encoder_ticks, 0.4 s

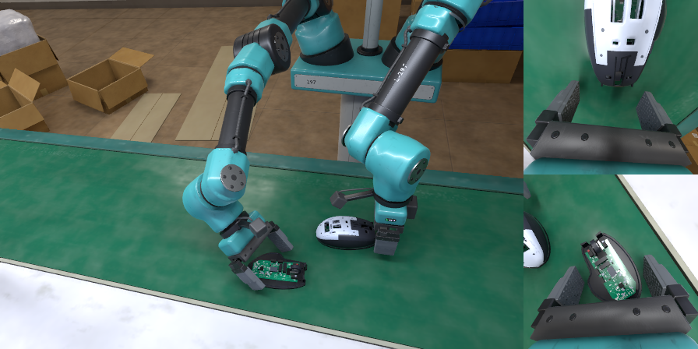R joints -3 83 29 28 59 93, 872 -55 22, 17 70 -69, 97 -24 0, 94. L joints -9 60 83 -29 44 -52, 729 148 34, 0 0 -100, -99 -13 0, 90. Camera 1246 134 648, -67 -32 -67, -35 93 -10
2010,2989,2372,2369,2725,3103,94,1950,2734,2991,1718,2548,1458,90

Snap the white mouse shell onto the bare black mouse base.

2010,2991,2367,2368,2728,3106,84,1938,2755,2976,1719,2548,1486,90
